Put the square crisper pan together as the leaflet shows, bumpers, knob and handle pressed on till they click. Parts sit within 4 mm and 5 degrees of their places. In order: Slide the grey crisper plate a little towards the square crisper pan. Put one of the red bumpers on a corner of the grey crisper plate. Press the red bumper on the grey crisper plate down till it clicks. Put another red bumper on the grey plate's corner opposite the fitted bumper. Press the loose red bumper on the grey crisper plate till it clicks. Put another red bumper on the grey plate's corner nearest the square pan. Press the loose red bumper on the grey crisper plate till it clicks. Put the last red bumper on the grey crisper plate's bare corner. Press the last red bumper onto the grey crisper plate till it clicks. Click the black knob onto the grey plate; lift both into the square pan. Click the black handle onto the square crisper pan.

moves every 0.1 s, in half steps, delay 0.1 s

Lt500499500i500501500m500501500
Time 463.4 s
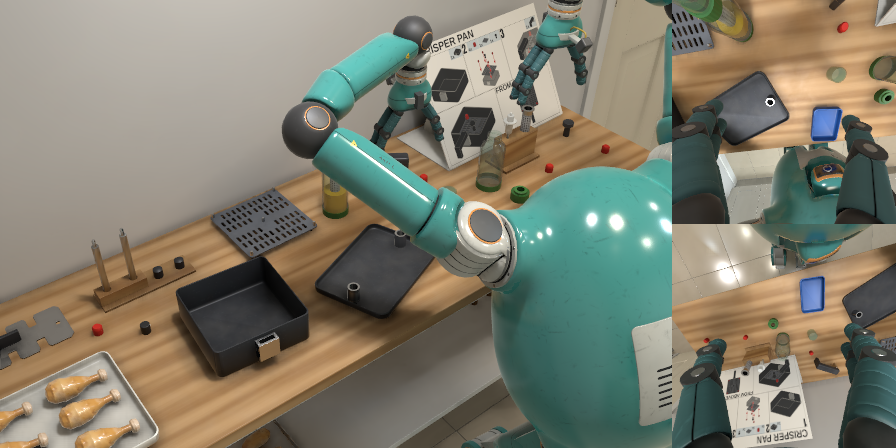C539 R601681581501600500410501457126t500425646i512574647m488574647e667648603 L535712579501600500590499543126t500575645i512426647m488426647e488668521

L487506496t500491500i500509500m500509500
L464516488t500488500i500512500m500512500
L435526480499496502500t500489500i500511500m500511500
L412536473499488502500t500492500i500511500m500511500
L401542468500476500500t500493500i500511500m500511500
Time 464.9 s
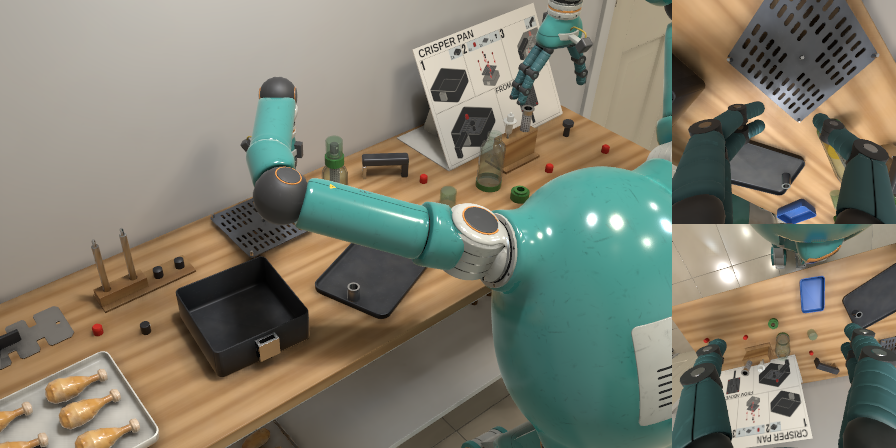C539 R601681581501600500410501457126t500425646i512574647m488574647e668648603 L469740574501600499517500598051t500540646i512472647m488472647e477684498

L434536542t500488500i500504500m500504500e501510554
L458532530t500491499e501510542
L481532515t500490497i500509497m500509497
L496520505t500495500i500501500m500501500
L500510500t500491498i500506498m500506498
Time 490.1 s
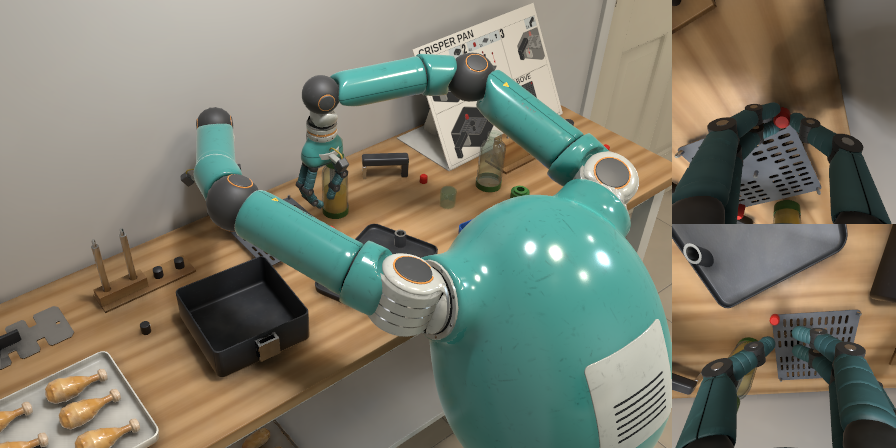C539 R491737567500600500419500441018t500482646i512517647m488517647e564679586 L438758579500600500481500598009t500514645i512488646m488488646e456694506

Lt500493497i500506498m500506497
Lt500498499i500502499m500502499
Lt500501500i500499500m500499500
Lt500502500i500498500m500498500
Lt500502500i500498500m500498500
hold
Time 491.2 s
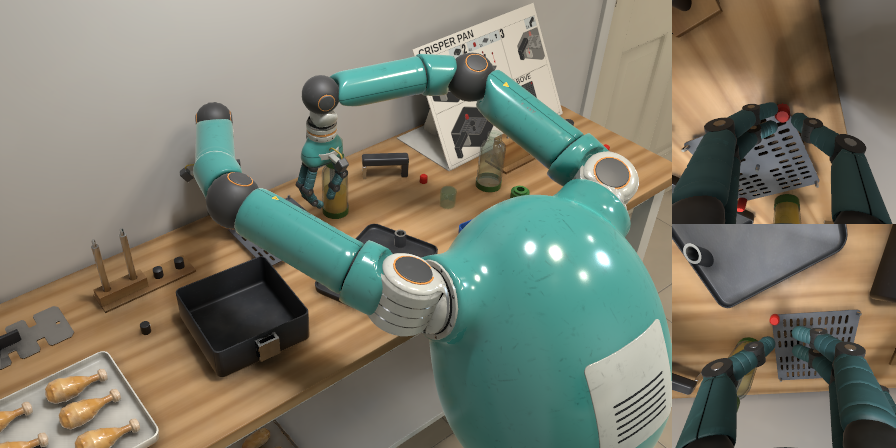C539 R491737567500600500419500441018t500482646i512517647m488517647e564679586 L438754579500600500481500598014t500516645i512485646m488485646e456692506

L505500474
L502510486
L502518494
L501524498
L500526500
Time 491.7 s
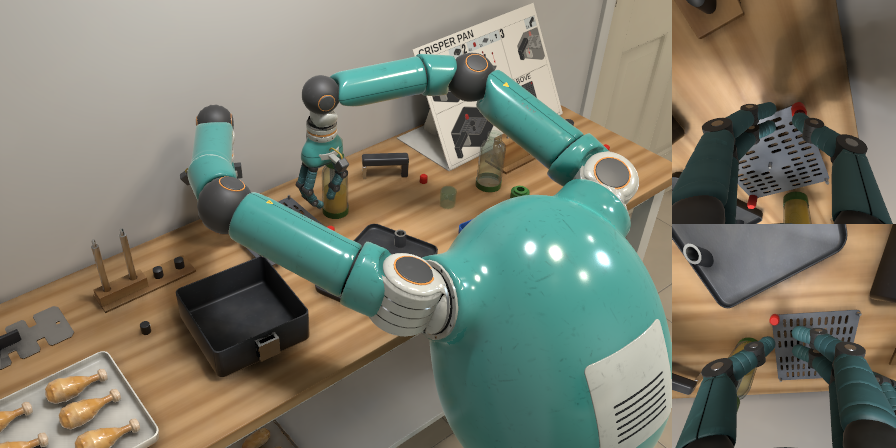C539 R491737567500600500419500441018t500482646i512517647m488517647e564679586 L439755574500600500481500598018t500518645i512483646m488483646e454691500

L501534498t500501501
L501534498t500503502
Lt500505504
L502520494t500506504
L500508492t500507505
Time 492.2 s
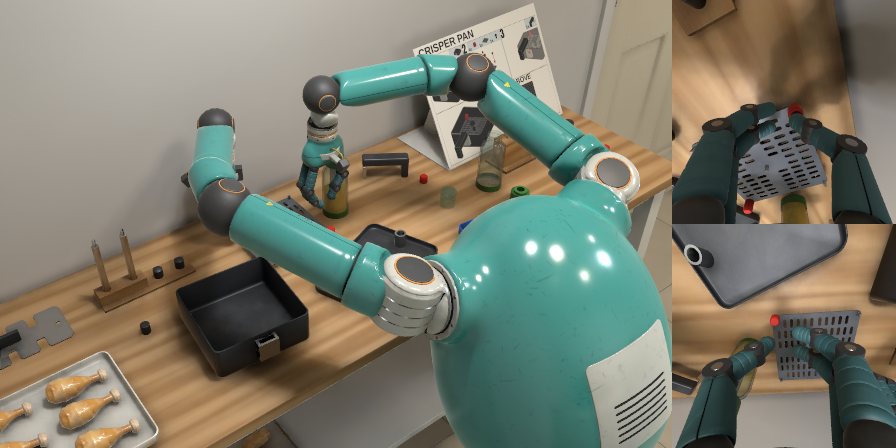C539 R491737567500600500419500441018t500482646i512517647m488517647e564679586 L439756575499600503480497598014t500514642i512483646m488483646e454691500

L500496494t500507505
L499488498t500507504
L500488500
Lt500500499
Lt500497498
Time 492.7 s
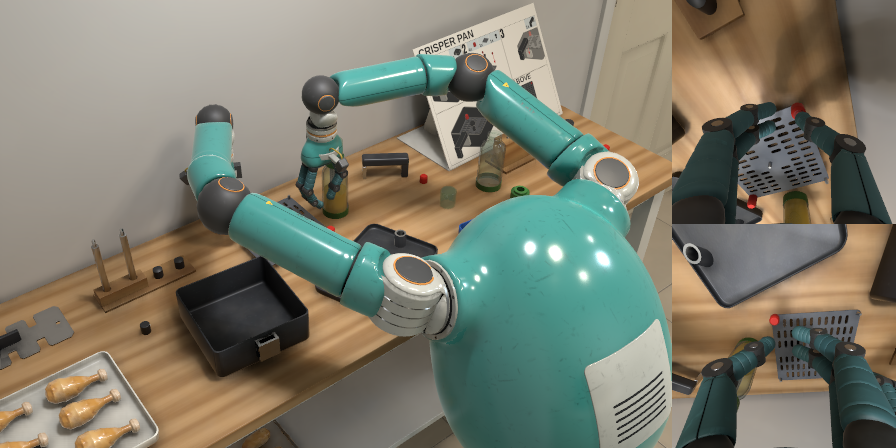C539 R491737567500600500419500441018t500482646i512517647m488517647e564679586 L439753574500600500481500598022t500522648i512483646m488483646e454691500

Lt500496498
L499496502
L503470505
L508440508
L515426515
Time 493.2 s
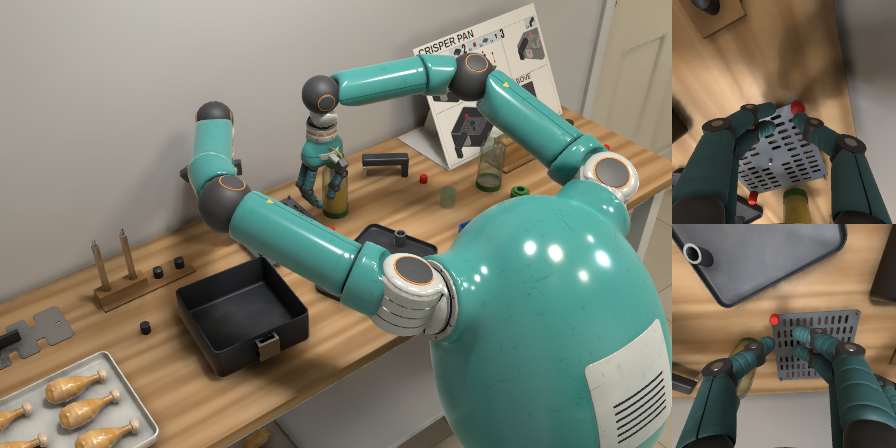C539 R491737567500600500419500441018t500482646i512517647m488517647e564679586 L440751574500600500481500598018t500518646i512483646m488483646e454689500

L518432518
L513458514
hold
hold
hold
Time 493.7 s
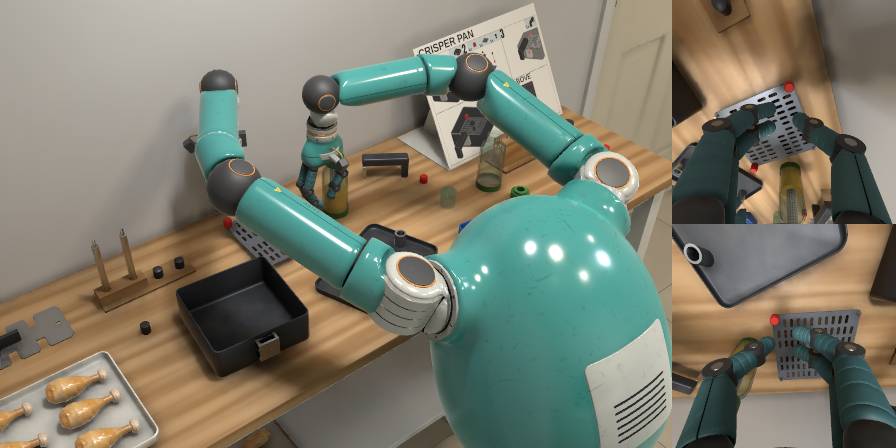C539 R491737567500600500419500441018t500482646i512517647m488517647e564679586 L443737577500600500481500598018t500518646i512483646m488483646e458684504

hold
hold
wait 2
B500501504
B499504517
B497509535
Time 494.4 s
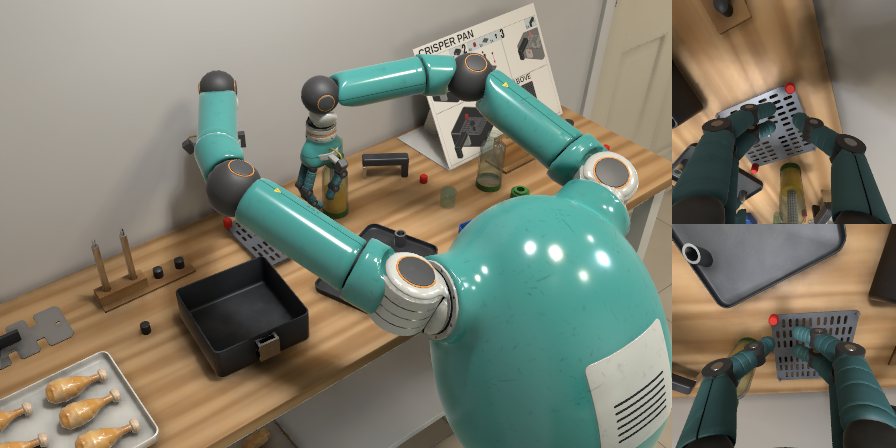C539 R490737566500600500420500440018t500482646i512517647m488517647e563679586 L442737576500600500480500598018t500518646i512483646m488483646e458684503

B495514551
B494517561
L499500498 B493517564
B494516560
B495514552
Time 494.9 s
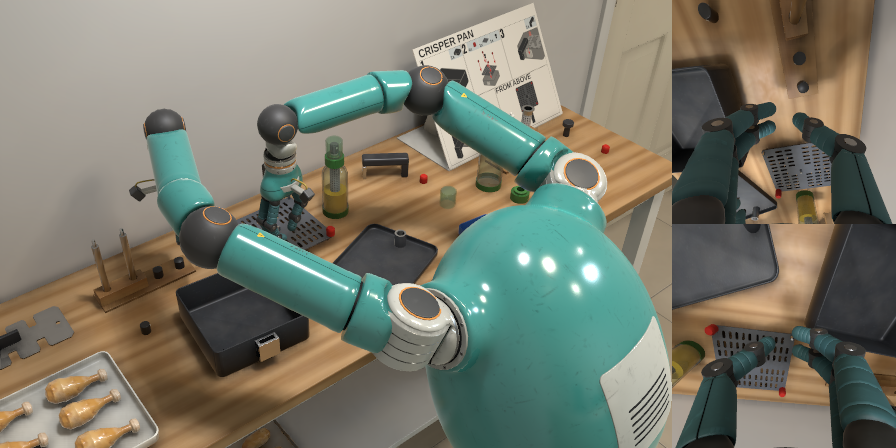C539 R471737537500600500434500425018t500482646i512517647m488517647e541679574 L422737537500600500460500592018t500518646i512483646m488483646e452684473

B496510538
B498505520
hold
hold
hold
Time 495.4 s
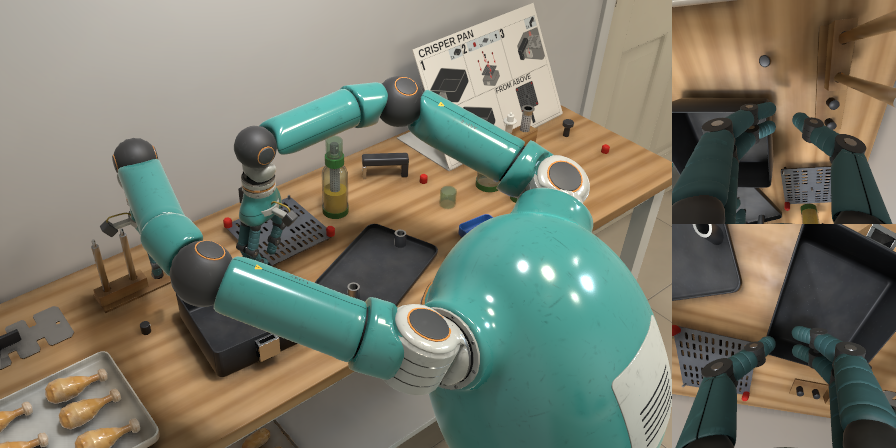C539 R465737523500600500441500419018t500482646i512517647m488517647e528679563 L416737518500600500452500588018t500518646i512483646m488483646e452684453

hold
hold
hold
hold
R528496520t500496500i500505500m500505500
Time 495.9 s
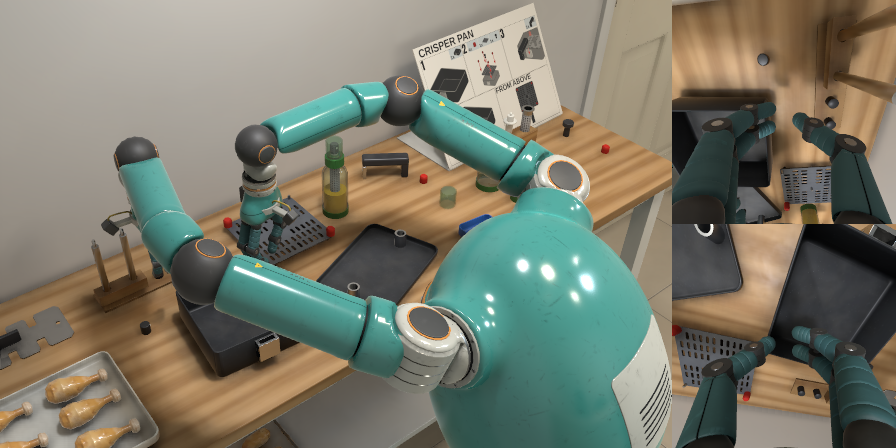C539 R465737524500600500441500419018t500482646i512517647m488517647e528679564 L416737519500600500452500588018t500518646i512483646m488483646e452684453

R559492542t500495500
R587486562e564478589
R602486574e584474594
R611486579m500501500
R613488579
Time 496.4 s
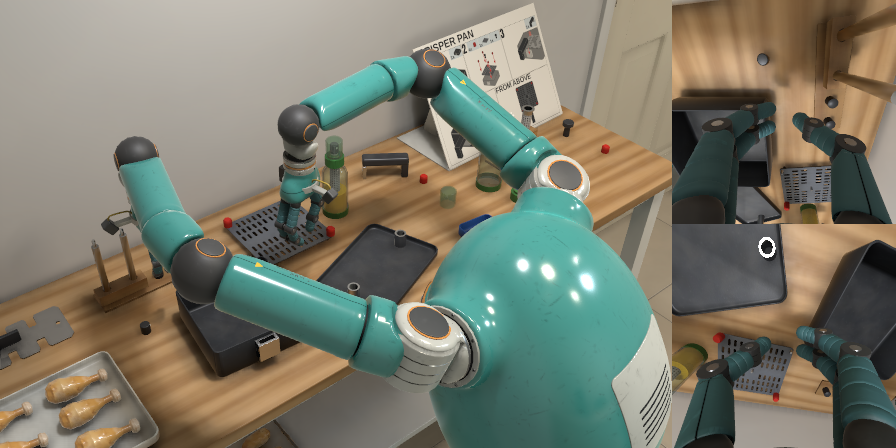C539 R485734538499600500441499419027t500477646i512522647m488521647e542674581 L416737519500600500452500588018t500518646i512483646m488483646e452684453

R611484579
R610484581e616494566
R612484581e626496556
R613484579e630504547
R611484577e635510536
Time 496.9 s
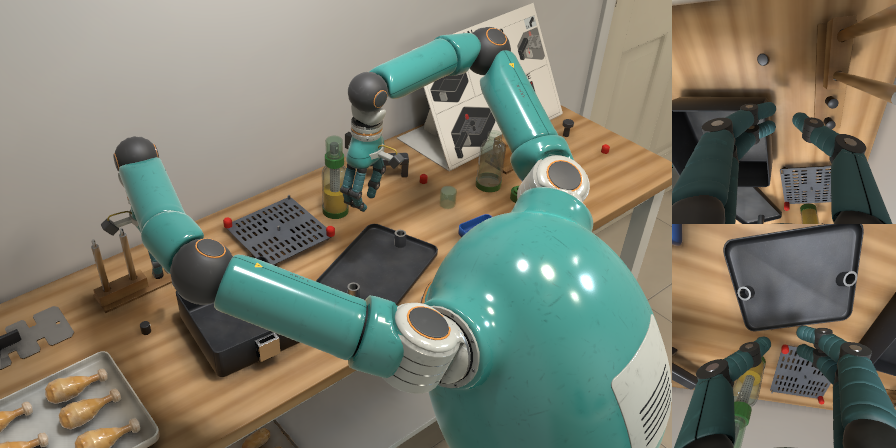C539 R515729559499600500441499419028t500477646i512522647m488522647e573673602 L416737519500600500452500588018t500518646i512483646m488483646e452684453

R609482578
R611480577501506498500
R611480577501514498500
R611482577501524498500
R611482577501532498500
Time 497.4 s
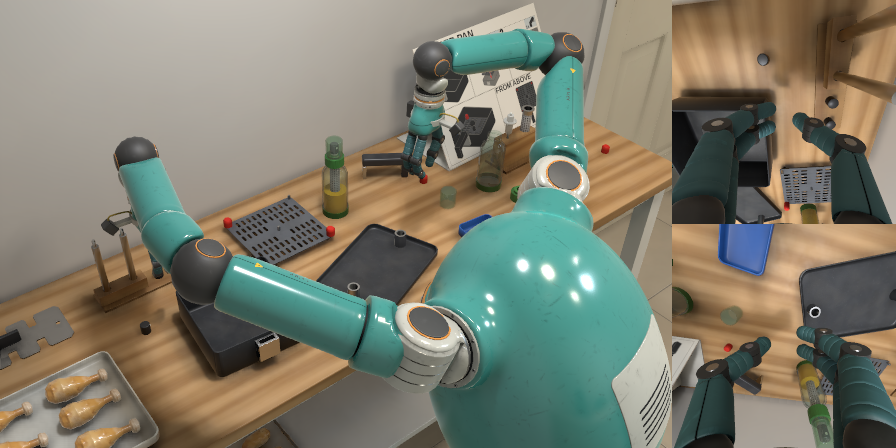C539 R545724580499600500436499424028t500477646i512522647m488522647e611678607 L416737519500600500452500588018t500518646i512483646m488483646e452684453

R609484576501540498500
R611486577501546498500
R613488578501552498500e597542452
R612492575501556498500e585540449
R612498575500558500500e580524437
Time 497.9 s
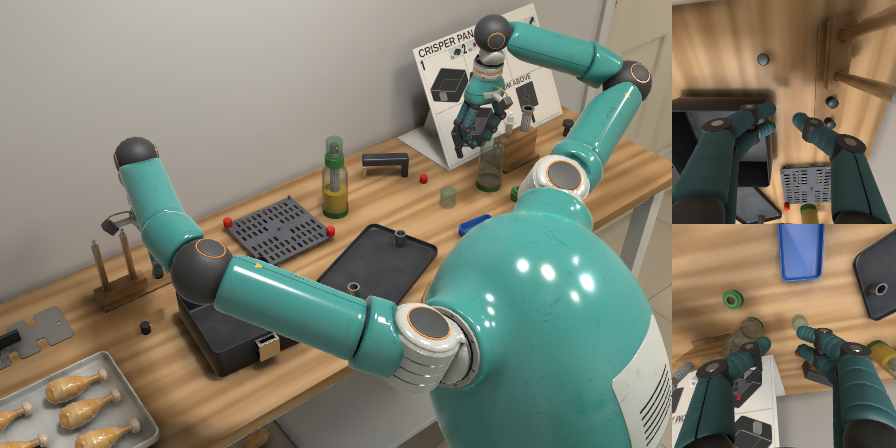C539 R576721600499600500410499457028t500477646i512522647m488522647e644689596 L416737519500600500452500588018t500518646i512483646m488483646e452684453

R614502576500558500500e573496425
R614508574501556498500e563474418
R612514573501552498500e548474426
R612522573502546499500e532490447
R611530571502542499500e523502461
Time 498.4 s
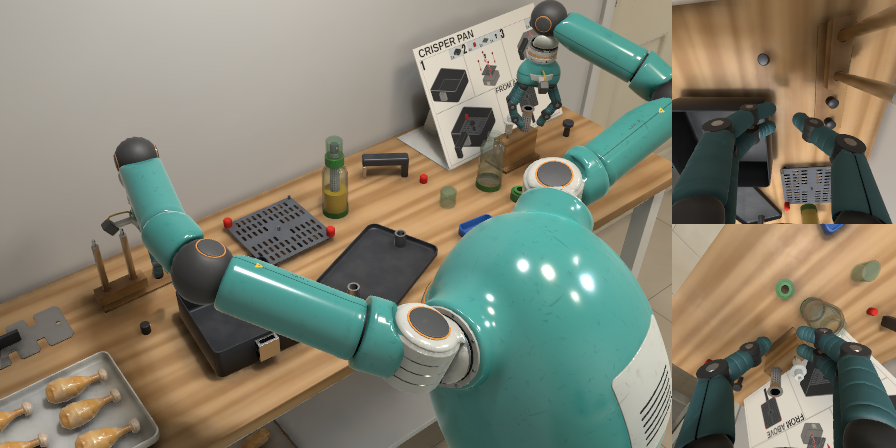C539 R608723620500600499400500507028t500477646i512522647m488522647e662688576 L416737519500600500452500588018t500518646i512483646m488483646e452684453

R612538569500536500500e518504472
R610544568500528500500e511506484
R610548568502516499500e505508495
R606552567502506499500e500512506
R604556567
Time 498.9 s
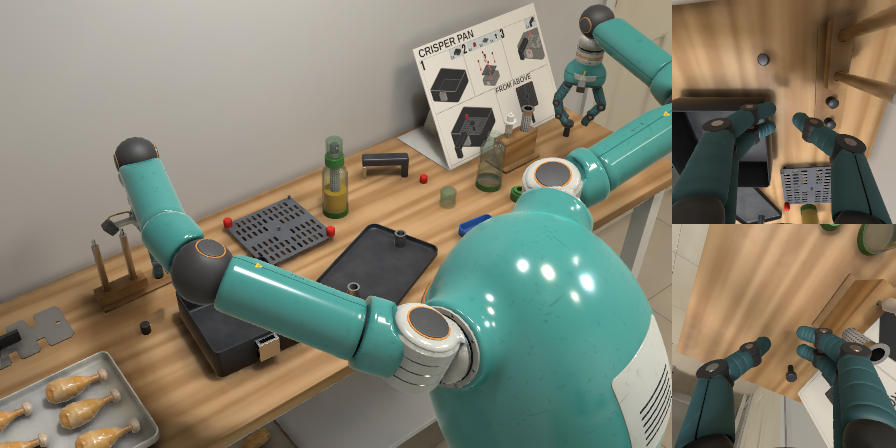C539 R639734638500600500405500532028t500477646i512522647m488522647e666689569 L416737519500600500452500588018t500518646i512483646m488483646e452684453

R602560564
R590558556
R572554547
R543546533
R518538518
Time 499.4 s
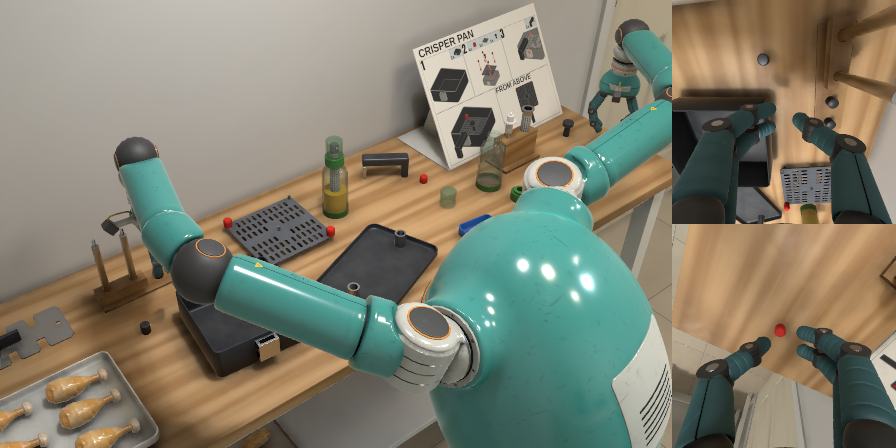C539 R664748651500600499405500532028t500477646i512522647m488522647e663692576 L416737519500600500452500588018t500518646i512483646m488483646e452684453

R504522507
hold
hold
hold
hold
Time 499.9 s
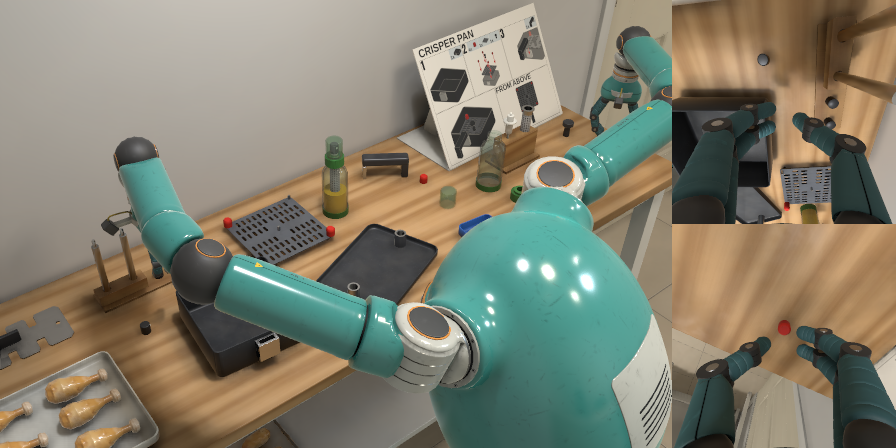C539 R665752653500600500405500532028t500477646i512522647m488522647e663694578 L416737519500600500452500588018t500518646i512483646m488483646e452684453

hold
R498520499500502500500
R498540499
R501548498
R500544500
R500530500
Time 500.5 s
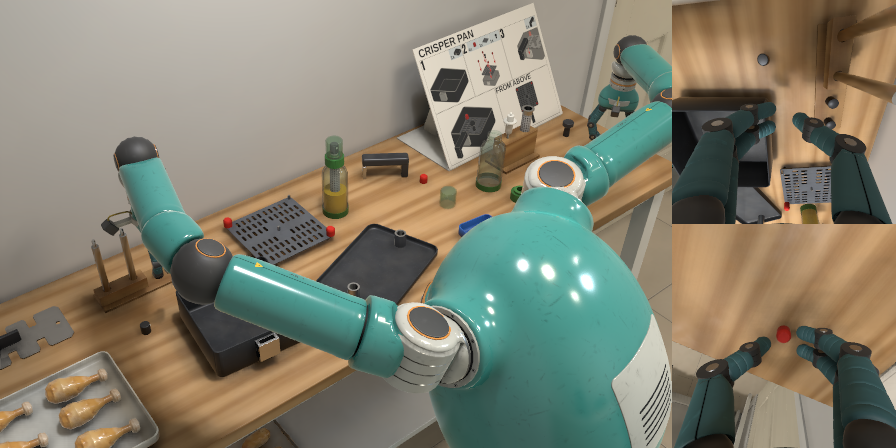C539 R665759653500600500405500533028t500477646i512522647m488522647e663695578 L416737519500600500452500588018t500518646i512483646m488483646e452684453

R500518500
hold
hold
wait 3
R500500500t500505500i500495500m500495500
R501496498
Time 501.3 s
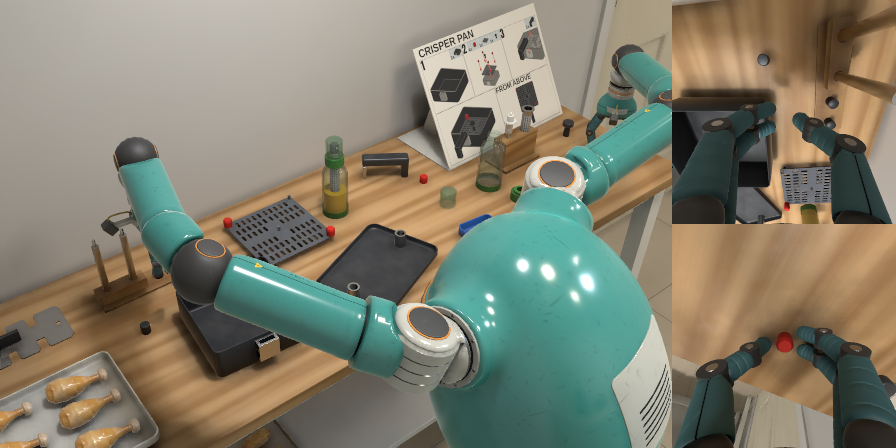C539 R665763653501600500405501532027t500477645i512522647m488522647e663696578 L416737519500600500452500588018t500518646i512483646m488483646e452684453

R501496498t500505500i500495500m500495500
Rt500505500i500495500m500495500
Rt500505500i500495500m500495500
Rt500505500i500495500m500495500
Rt500501500i500495500m500497500
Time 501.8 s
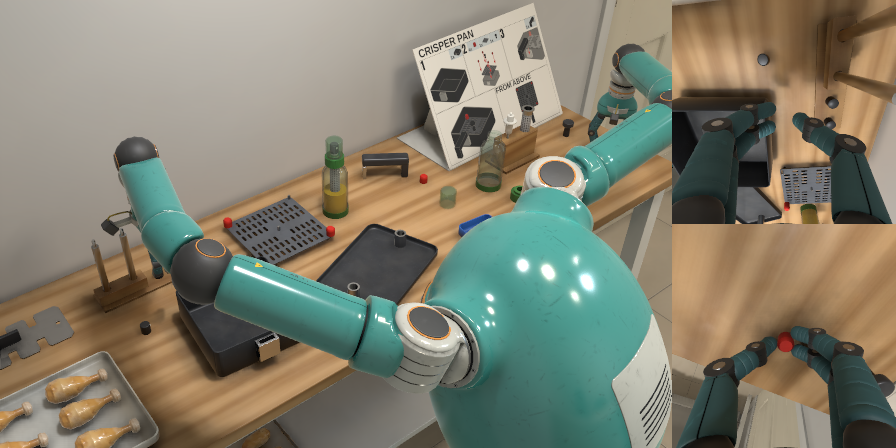C539 R665763652500600500405500532013t500484646i512515647m488515647e663696578 L416737519500600500452500588018t500518646i512483646m488483646e452684453

R500494500i500497500m500500499
R493468496t500505498i500497498m500496498
R482440489t500510496i500495497m500493497e506488487
R452422472t500511495i500494497m500492497e513486475
R421416457
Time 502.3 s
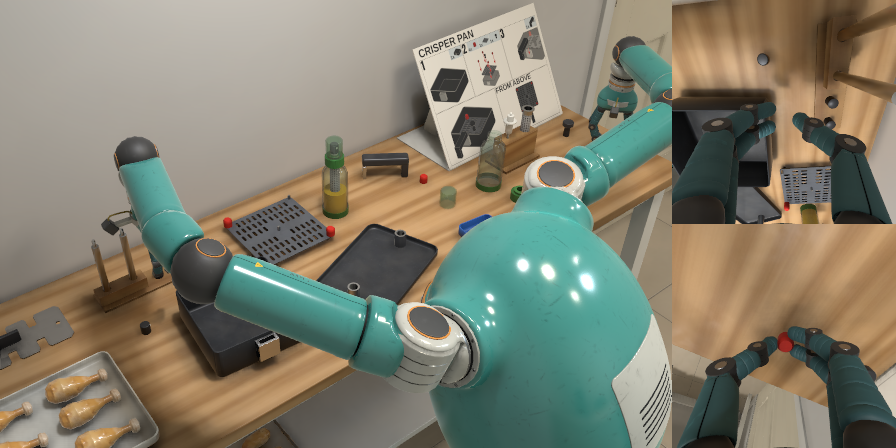C539 R663756651500600500405500533010t500486645i512512646m488514646e664695576 L416737519500600500452500588018t500518646i512483646m488483646e452684453

R405420446t500510496i500493497m500491497
R396432440
R393440437
R392444434e499492496
R390448432e494496507
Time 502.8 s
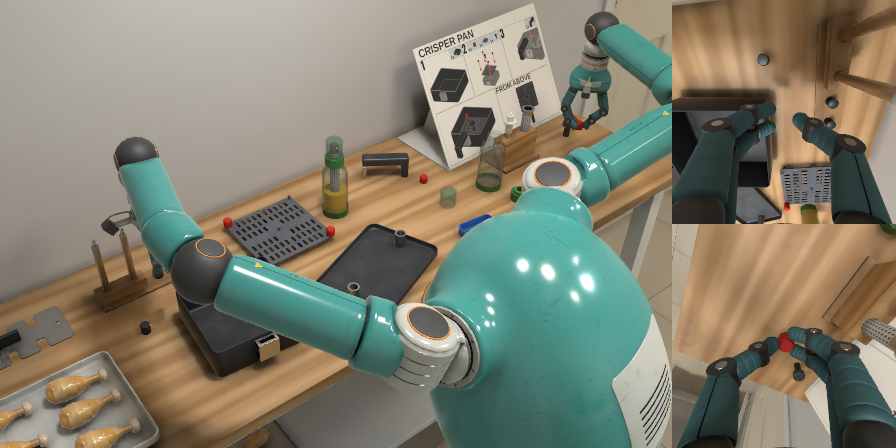C539 R638736638501600501405500533008t500487645i512512646m488513646e667689569 L416737519500600500452500588018t500518646i512483646m488483646e452684453

R388452431e489494516
R388458427e482490526
R388464425496498501500e478490533
R388472425e469490543
R384478424498500501500e460490553
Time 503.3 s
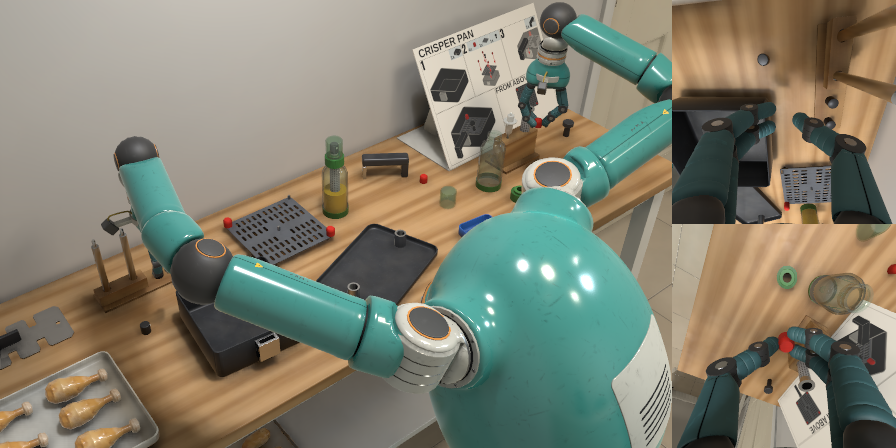C539 R608723619501600501405500532008t500487645i512512646m488513646e663687573 L416737519500600500452500588018t500518646i512483646m488483646e452684453

R384486424e449490563
R382494423e434490573
R381504427e415492580
R380512431e398496581
R377520434498500501500
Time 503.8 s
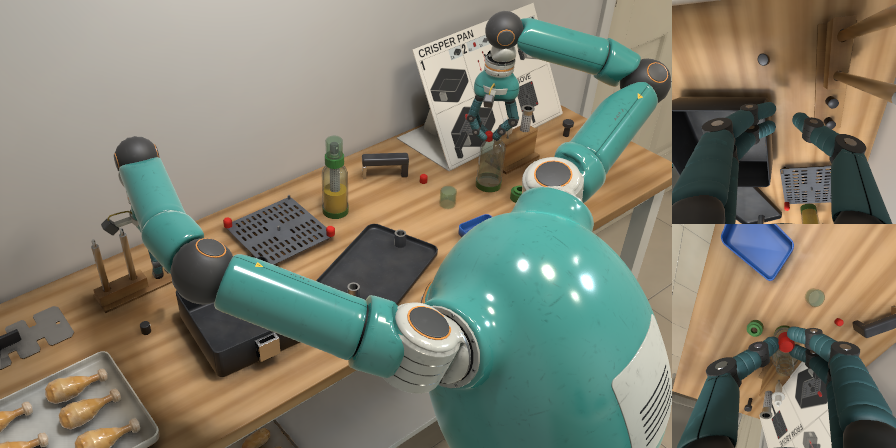C539 R576720599501600501405500532008t500487645i512512646m488513646e648684591 L416737519500600500452500588018t500518646i512483646m488483646e452684453

R378526439
R379530443
R378534445
R378536447e353512527
R378534447
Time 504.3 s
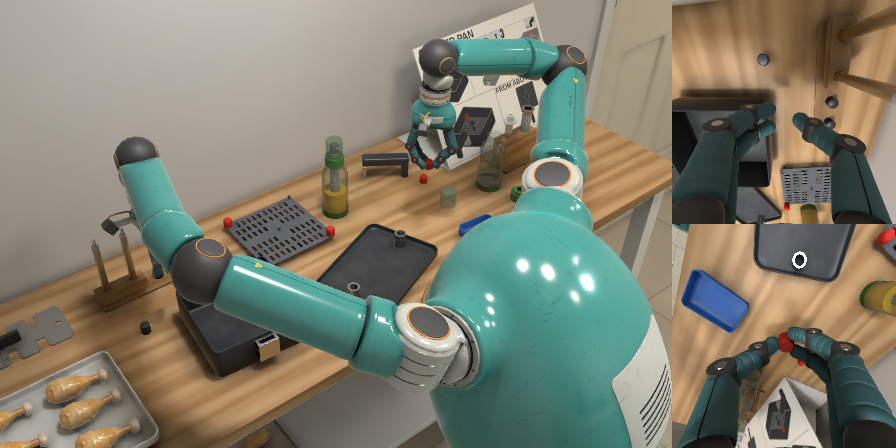C539 R543728583500600500405500532008t500487645i512512646m488513646e611687610 L416737519500600500452500588018t500518646i512483646m488483646e452684453

R378532447
R378532447
R378530447
R376528444499500502500
R375526442e378510445
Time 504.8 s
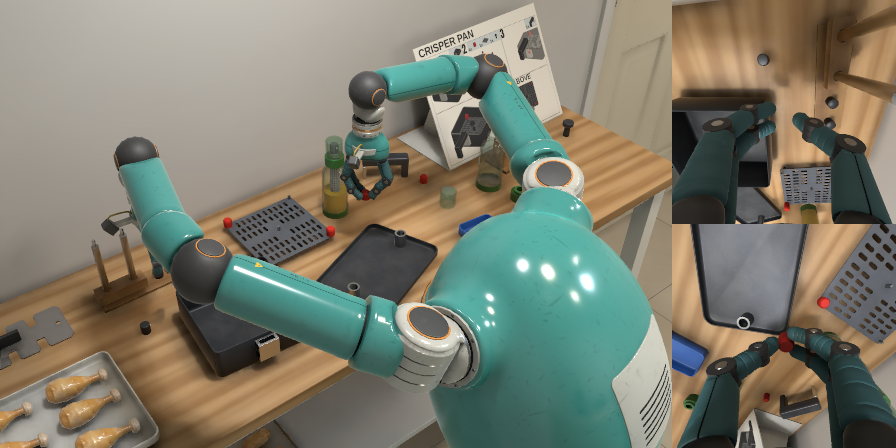C539 R510737568501600500405501533008t500487645i512512646m488513646e572691608 L416737519500600500452500588018t500518646i512483646m488483646e452684453

R377524443499500502500e385506435
R377524443
R381526444
R392526449
R412530459
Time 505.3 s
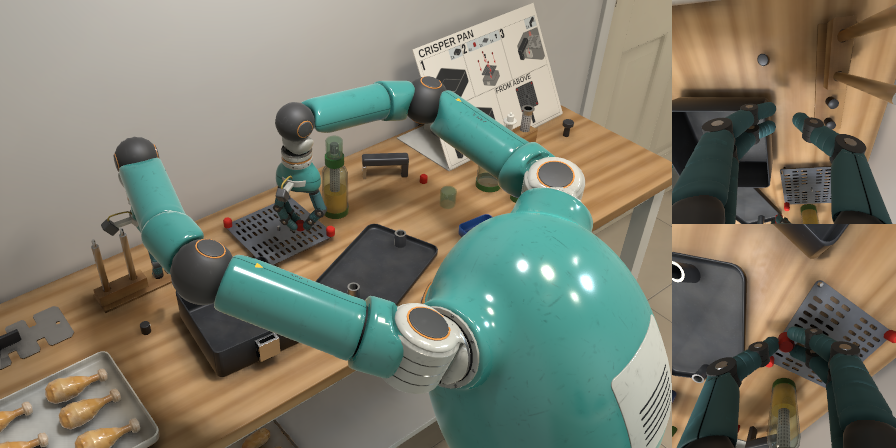C539 R477744552501600500406501533008t500487645i512512646m488513646e541695590 L416737519500600500452500588018t500518646i512483646m488483646e452684453

R442532476
R470528489
R490518499
R498506501
hold
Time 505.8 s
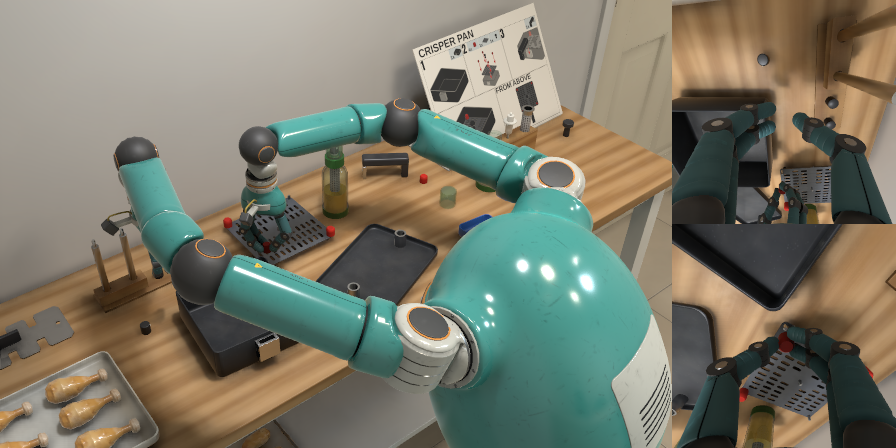C539 R463752546500600500406500533008t500487645i512512646m488513646e530699578 L416737519500600500452500588018t500518646i512483646m488483646e452684453

hold
hold
R499518498
R499536496
R499536496e498512499
R499524498
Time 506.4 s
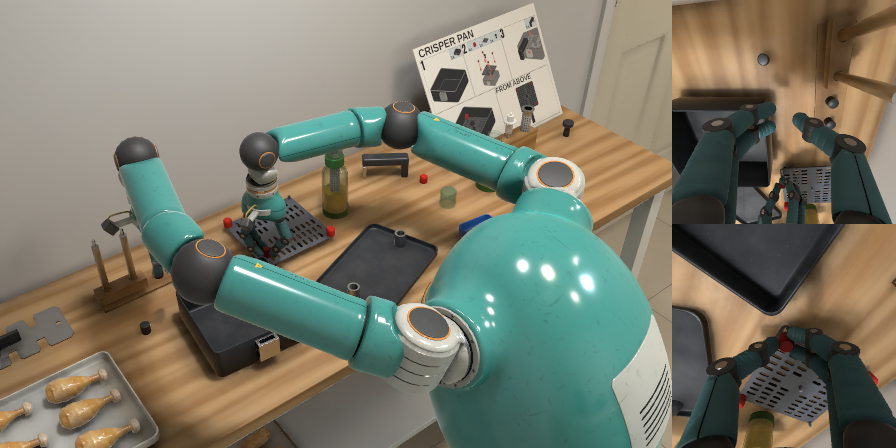C539 R463756545500600500406500533008t500487645i512512646m488513646e530702578 L416737519500600500452500588018t500518646i512483646m488483646e452684453

R500516500
R500514500
hold
R500502500
hold
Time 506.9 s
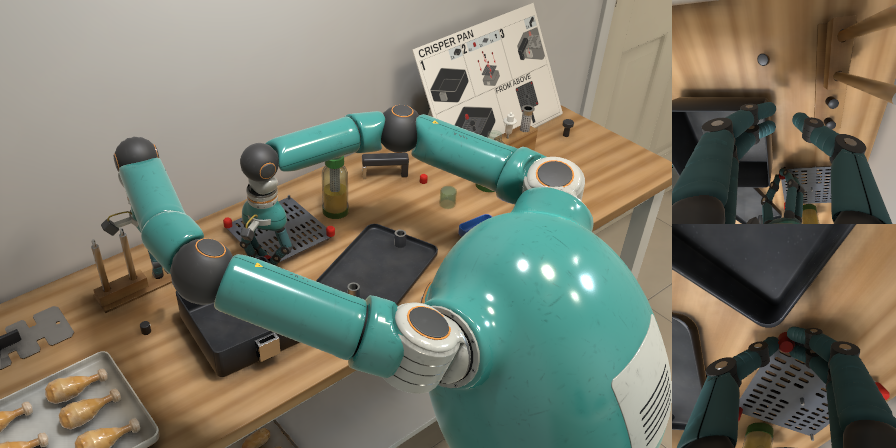C539 R463760545500600500405500533008t500487645i512512646m488513646e530703578 L416737519500600500452500588018t500518646i512483646m488483646e452684453

hold
hold
Rt500505498i500497499m500495498
Rt500501500i500499500m500499500
Rt500499500i500501500m500502500
Rt500497500i500503500m500503500
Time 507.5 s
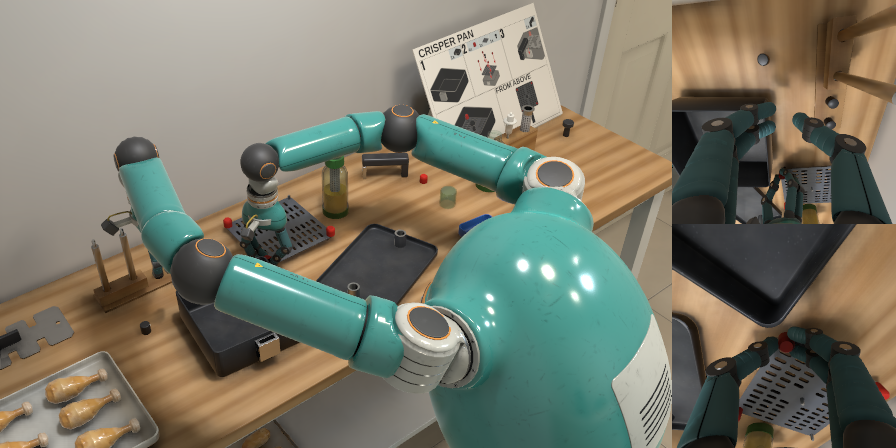C539 R463760545500600500405500533010t500486645i512512646m488514647e530703578 L416737519500600500452500588018t500518646i512483646m488483646e452684453

hold
hold
hold
Ri500501500
R500488500t500499500i500502500
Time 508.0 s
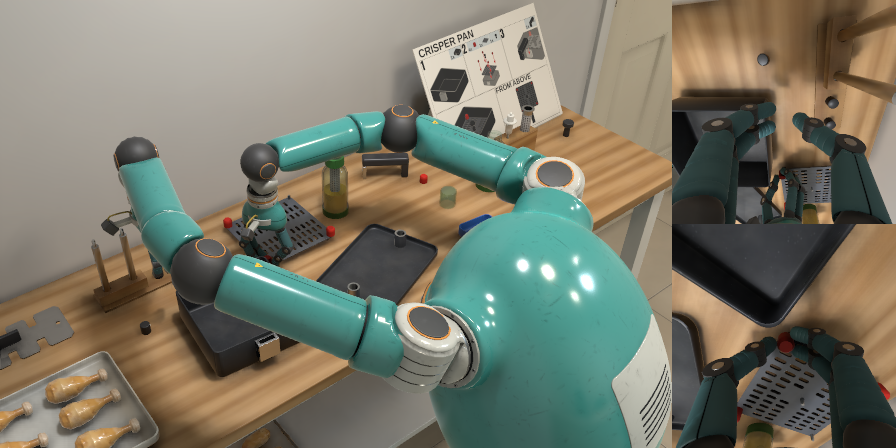C539 R463760545500600500405500533015t500483645i512515646m488516647e530703578 L416737519500600500452500588018t500518646i512483646m488483646e452684453

R500468500
R491462504
R477476508
R474494509
R481506507
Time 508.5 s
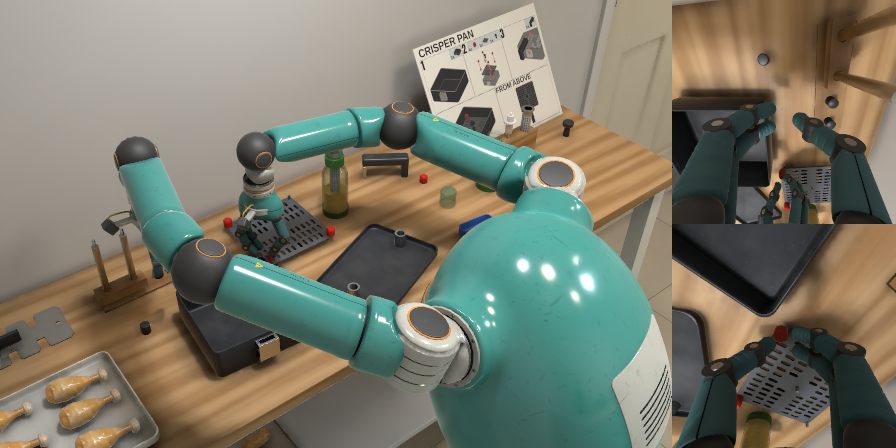C539 R460754546500600500405500533017t500482645i512517646m488516647e529700576 L416737519500600500452500588018t500518646i512483646m488483646e452684453

R491514504
R498520501
R500524500
R502532501
R499536502
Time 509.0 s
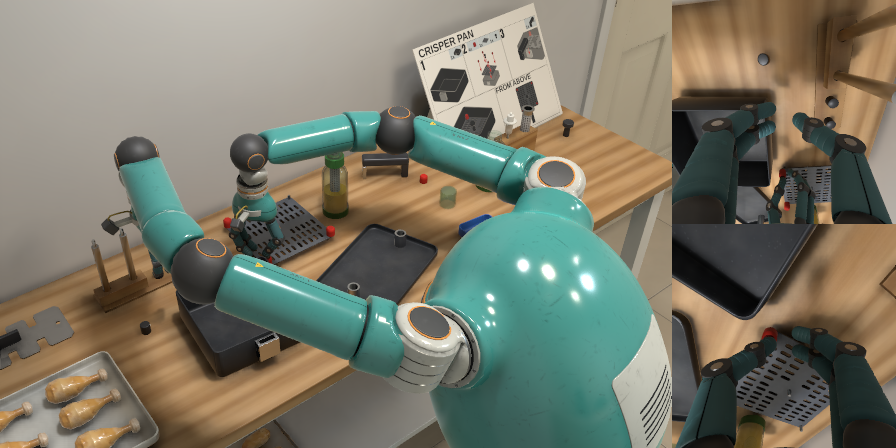C539 R458756547500600500405500533016t500484644i512517646m488516647e528702575 L416737519500600500452500588018t500518646i512483646m488483646e452684453

R497534503t500496503
R497526503t500495504
R497514503t500494504
R495502503t500493505
R498492501
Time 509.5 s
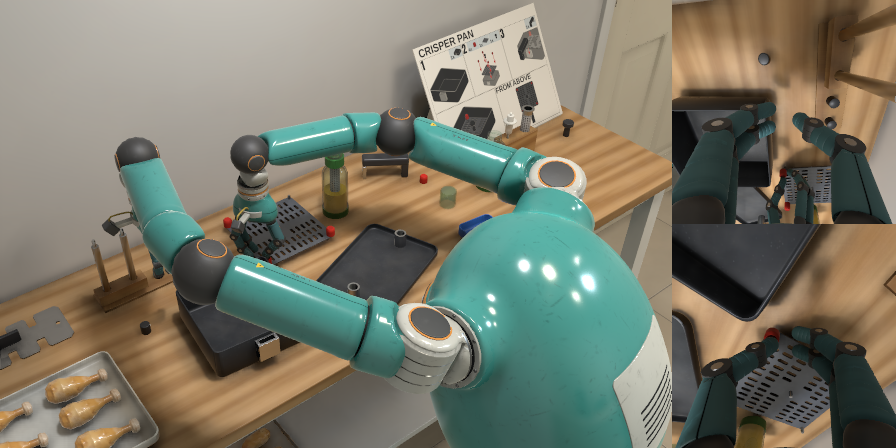C539 R458757547501600500405501533014t500485644i512517646m488516647e528702574 L416737518500600500452500588018t500518646i512483646m488483646e452684453

R500488500t500494503
R500490500
Rt500501499
Rt500503498
R500500500
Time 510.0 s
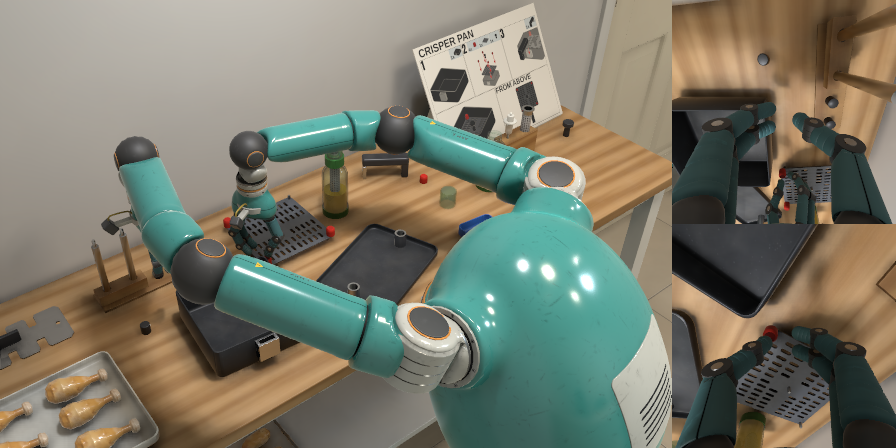C539 R458754547500600500405500533020t500479647i512517646m488516647e528701574 L416737519500600500452500588018t500518646i512483646m488483646e452684453

R505488504t500497499i500505500m500505500
R514464508e513476514
R540452526500496500500m500505500e528466539
R576458548501486498500
R600468566501472498500m500501500
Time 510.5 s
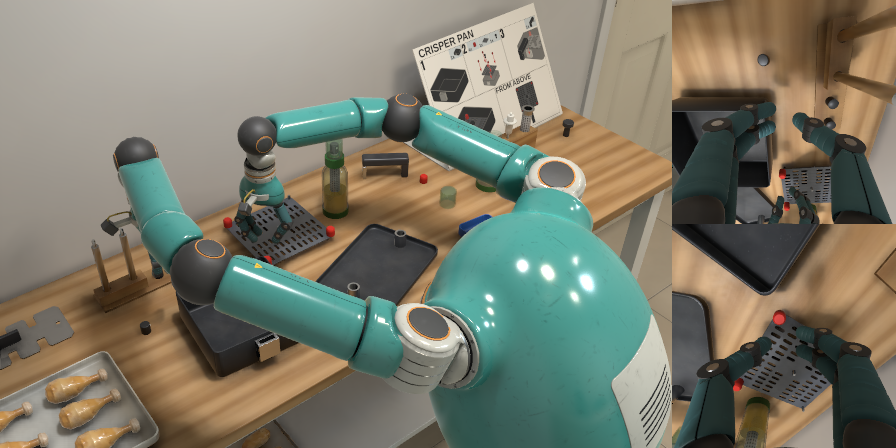C539 R464747551500600501405500530027t500477646i512521646m488521647e531697579 L415737518500600500452500588018t500518646i512483646m488483646e452684453

R610476573502460499500
R610480573502446499500e603492585
R609482572504434499500e606492573
R605482571504428499500e607492561
R601478570504424499500
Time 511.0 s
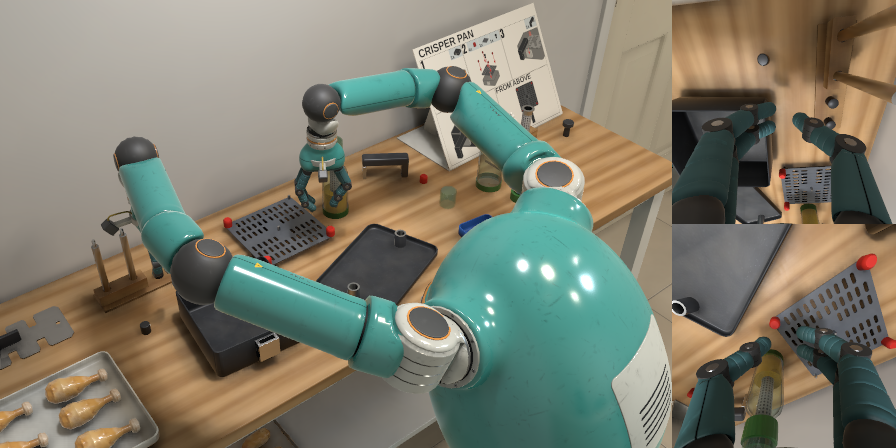C539 R493740570499600503401499483028t500477646i512522646m488522647e557694602 L416737519500600500452500588018t500518646i512483646m488483646e452684453

R597474569504422499500
R595468568504422501500
R596468573504424501500
R599472578504426501500
R595486585504430501500
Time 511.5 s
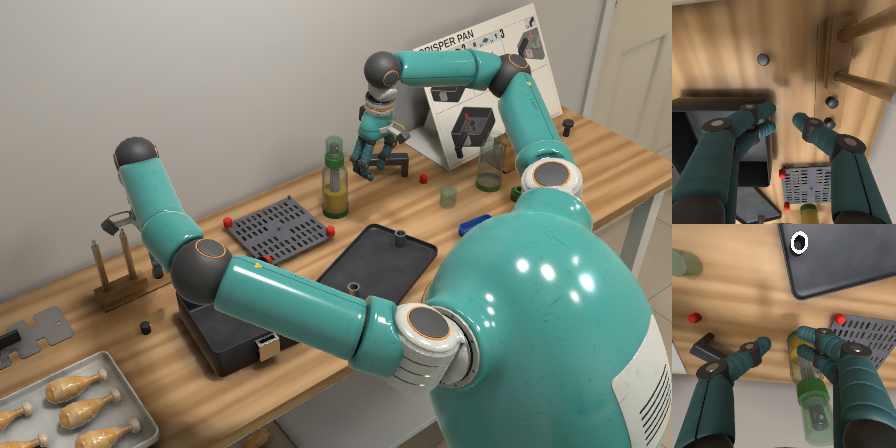C539 R520733589494600504436500423028t500477646i512522646m488522647e588693612 L416737519500600500452500588018t500518646i512483646m488483646e452684453

R590508592501436502500
R582532594501448502500
R571552595502462501500
R557562587502476501500
R543566570
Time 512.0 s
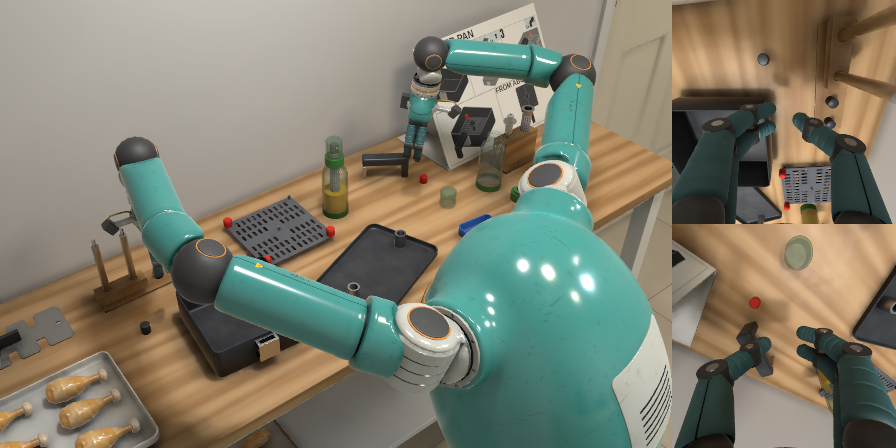C539 R543740614491600501479500402028t500477646i512522646m488522647e620691609 L416737519500600500452500588018t500518646i512483646m488483646e452684453

R528560549
R513546527
R506530510
hold
hold
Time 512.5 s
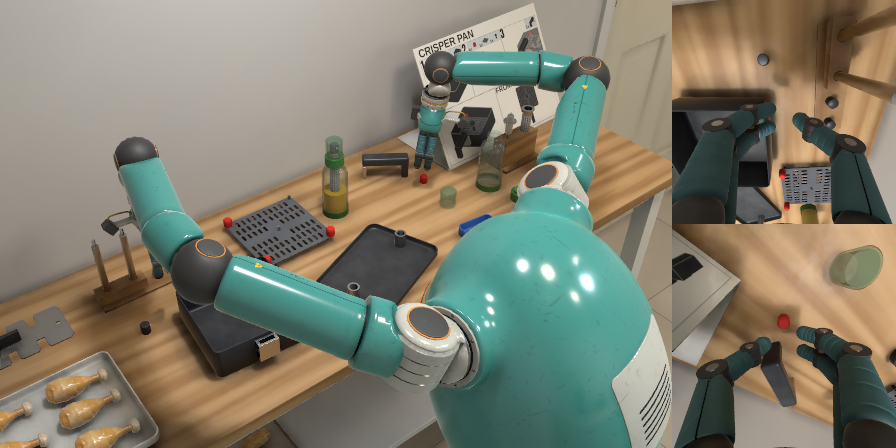C539 R548752623491600501481500402028t500477646i512522646m488522647e627691606 L416737519500600500452500588018t500518646i512483646m488483646e452684453

hold
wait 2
R504522501
R508544502
R506550502
R502544501
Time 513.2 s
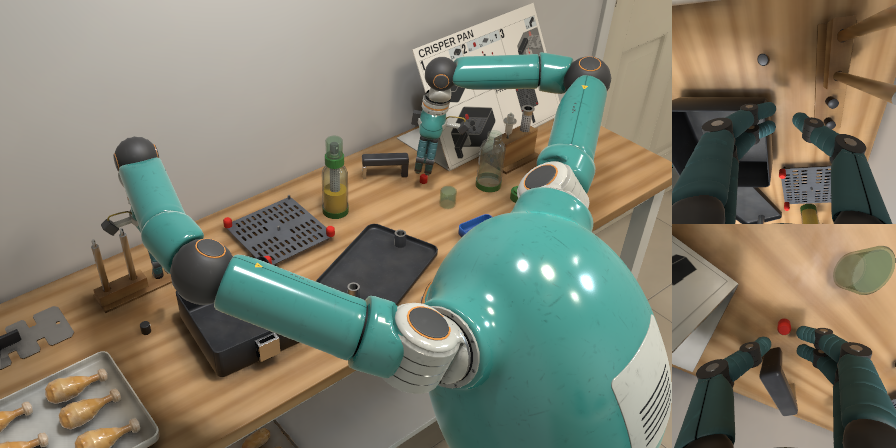C539 R549757623491600502481500402028t500477646i512522646m488522647e627692606 L416737519500600500452500588018t500518646i512483646m488483646e452684453

R500532500
R500518500
R500508500
hold
hold
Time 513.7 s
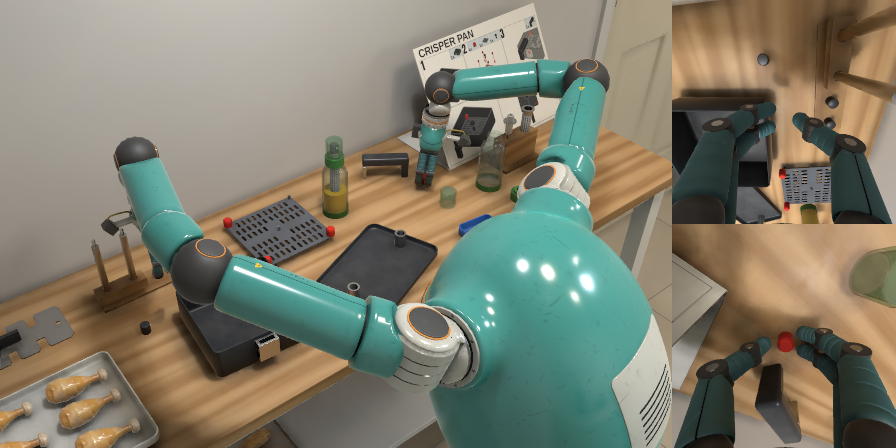C539 R549764623491600502482500402028t500477646i512522646m488522647e627693607 L416737519500600500452500588018t500518646i512483646m488483646e452684453

hold
Ri500501501
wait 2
R500498500t500505500i500496500m500495500
R500496500i500495500
Rt500505500i500495500m500495500
R500500500t500505500i500495500m500495500
R500502500t500505500i500495500m500495500
Rt500505500i500495500m500495500
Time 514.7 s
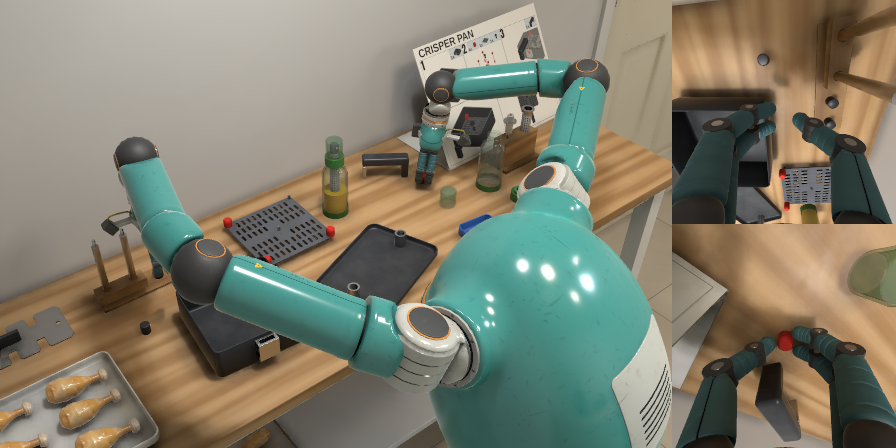C539 R549763623491600502481500402016t500483646i512516647m488516647e627693606 L416737519500600500452500588018t500518646i512483646m488483646e452684453

Ri500495500m500495500
R500496500t500502499i500499499m500498499
R498472499t500506497i500496498m500496498
R492442498t500511495i500494497m500493497
R472416488500504500500t500512495i500492497m500492497e480490505
